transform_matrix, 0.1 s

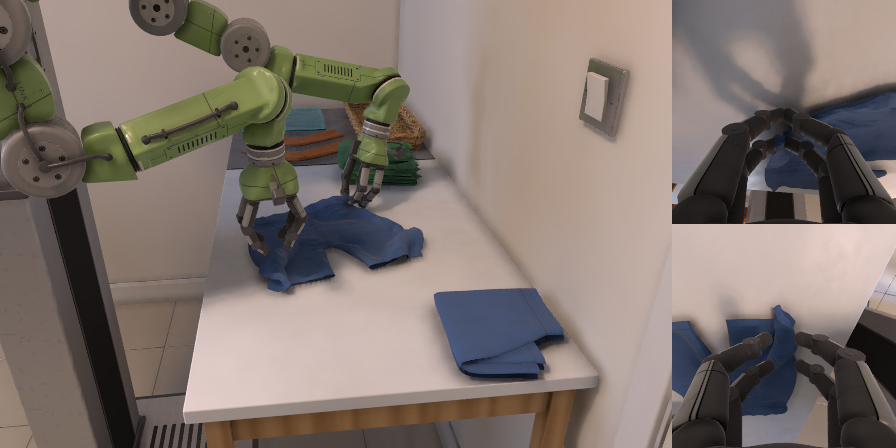R 302 -104 873, 1 7 -100, -98 -21 -2, 24, tips 19 -20 147, 18 20 146, -18 20 147, -18 -20 147. L 490 177 807, -29 -13 -95, 31 -95 3, 0, tips 19 4 147, 18 -5 147, -18 -9 145, -18 7 145. Base. Camera 308 -971 1336, 11 89 -45, 99 -12 -1
right matrix: 0.209 -0.978 0.009 0.302 -0.976 -0.207 0.069 -0.104 -0.065 -0.023 -0.998 0.873; gripper: 0.024; thumb: 0.019 -0.020 0.147; index: 0.018 0.020 0.146; middle: -0.018 0.020 0.147; ring: -0.018 -0.020 0.147
left matrix: 0.907 0.308 -0.285 0.490 0.283 -0.951 -0.127 0.177 -0.311 0.035 -0.950 0.807; gripper: 0.000; thumb: 0.019 0.004 0.147; index: 0.018 -0.005 0.147; middle: -0.018 -0.009 0.145; ring: -0.018 0.007 0.145
base: 0.000 0.000 0.000

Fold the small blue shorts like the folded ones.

right matrix: 0.326 -0.945 0.003 0.310 -0.944 -0.326 0.045 -0.121 -0.042 -0.017 -0.999 0.870
left thumb: 0.019 -0.025 0.127; index: 0.018 0.037 0.115; middle: -0.018 0.028 0.119; ring: -0.018 -0.030 0.119
